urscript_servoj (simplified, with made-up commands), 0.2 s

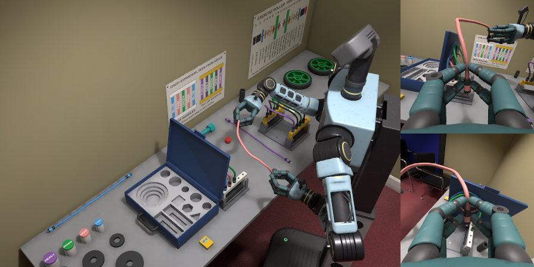R joints 1 17 -6 119 80 -71 17, 441 -47 340, 28 93 -25, 93 -19 32, 1, tips 19 -8 132, 19 10 131, -19 12 131, -19 -12 131. L joints -38 53 -57 125 62 62 40, 242 120 241, 95 -31 4, -31 -94 15, 2, tips 19 8 132, 19 -10 132, -19 -12 131, -19 12 130. Torso joints 818. Base. Camera 151 1189 1447, 26 -68 -68, -94 -35 0
right: servoj([0.0163, 0.2962, -0.0980, 2.0751, 1.4028, -1.2319, 0.2919])
right: rq_move(252)
right: set_thumb([0.019, -0.008, 0.132])
right: set_index([0.019, 0.010, 0.131])
right: set_middle([-0.019, 0.012, 0.131])
right: set_ring([-0.019, -0.012, 0.131])
left: servoj([-0.6558, 0.9290, -0.9926, 2.1799, 1.0759, 1.0826, 0.6967])
left: rq_move(250)
left: set_thumb([0.019, 0.008, 0.132])
left: set_index([0.019, -0.010, 0.132])
left: set_middle([-0.019, -0.012, 0.131])
left: set_ring([-0.019, 0.012, 0.130])
set_torso([0.818])
set_base([0.000, 0.000, 0.0000])

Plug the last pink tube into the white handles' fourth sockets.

right: servoj([-0.0128, 0.2227, -0.1079, 1.9413, 1.4141, -1.1385, 0.1933])
right: rq_move(255)
right: set_thumb([0.019, 0.020, 0.113])
right: set_index([0.019, -0.029, 0.102])
right: set_middle([-0.019, -0.026, 0.104])
right: set_ring([-0.019, 0.025, 0.105])
left: servoj([-0.6101, 0.7358, -0.9554, 2.1155, 1.1541, 1.0373, 0.5563])
left: rq_move(255)
left: set_thumb([0.019, -0.020, 0.113])
left: set_index([0.019, 0.030, 0.102])
left: set_middle([-0.019, 0.025, 0.105])
left: set_ring([-0.019, -0.024, 0.105])
set_base([0.000, 0.000, 0.0001])
